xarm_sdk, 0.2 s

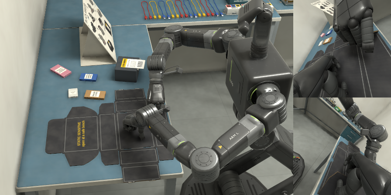R 390 -51 38, 1 9 -100, 11 99 9, 30, tips 16 15 107, 16 77 107, 6 44 74, -10 40 66, -22 39 60. L 500 23 -1, 1 0 -100, -43 90 -1, 29, tips 16 -17 107, 16 -77 107, 6 -43 74, -10 -40 66, -22 -39 60. Base. Camera 615 1183 1175, -10 -76 -64, -99 12 1
right.set_servo_cartesian([390.3, -50.8, 38.4, 175.0, 0.3, 173.8])
right.set_gripper_position(265)
right.move_thumb(15.5, 15.5, 107.0)
right.move_index(16.1, 77.1, 107.2)
right.move_middle(6.0, 43.8, 74.3)
right.move_ring(-10.1, 40.0, 66.5)
right.move_little(-21.6, 39.2, 60.0)
left.set_servo_cartesian([499.6, 22.6, -0.9, -179.7, 0.6, -154.8])
left.set_gripper_position(254)
left.move_thumb(16.0, -16.6, 106.6)
left.move_index(16.0, -77.1, 107.4)
left.move_middle(6.0, -43.5, 74.1)
left.move_ring(-9.9, -40.2, 66.0)
left.move_little(-21.6, -38.7, 59.7)
base.move(0.0, 0.0, 0.0)

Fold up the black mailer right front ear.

right.set_servo_cartesian([391.0, -51.7, 39.4, 175.1, 0.1, 173.9])
right.move_thumb(16.5, 15.5, 107.0)
right.move_middle(6.0, 43.8, 73.7)
right.move_ring(-10.1, 40.1, 66.7)
right.move_little(-20.8, 39.2, 59.7)
left.set_servo_cartesian([498.2, 23.5, -14.4, -180.2, 0.1, -154.7])
left.set_gripper_position(280)
left.move_thumb(16.9, -14.8, 106.7)
left.move_index(15.0, -80.5, 109.4)
left.move_middle(6.0, -43.5, 74.8)
left.move_ring(-9.9, -40.2, 66.5)
left.move_little(-21.2, -38.5, 59.3)
base.move(0.0, -0.1, 0.0)
